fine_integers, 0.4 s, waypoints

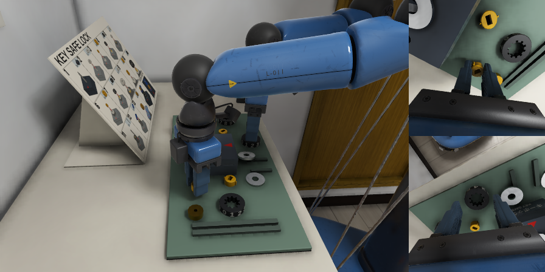R 406 -85 52, 0 0 -100, 24 97 0, 60. L 558 100 43, 0 0 -100, -42 91 0, 23. Base. Camera 576 501 426, -7 -83 -55, -100 7 1
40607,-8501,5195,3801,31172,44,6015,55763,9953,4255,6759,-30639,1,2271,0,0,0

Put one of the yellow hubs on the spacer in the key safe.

40605,-8426,5187,3801,31168,46,6015,54410,5037,13255,-245,-31329,-4,989,-10,16,0
